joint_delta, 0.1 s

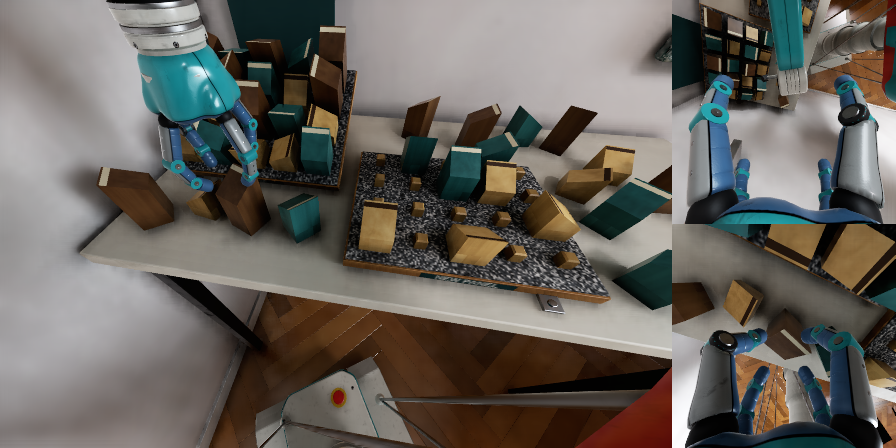R joints 75 17 -74 84 -105 87 45, 426 6 106, 1 0 -100, -82 -57 -1, 53, tips 0 -33 123, 33 0 123, 0 33 123, -33 0 123. L joints 129 26 -84 53 -53 106 -95, 449 14 515, 0 0 -100, -89 -45 0, 126, tips 0 73 123, 73 0 123, 0 -73 123, -73 0 123. Torso joints 493. Base. Head -23 50. Camera 148 -30 282, 59 -25 -77, -39 -92 0

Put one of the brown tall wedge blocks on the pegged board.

R496499497498496496499499t500500500i500500500m500499500r500500500 B500500500 E501500
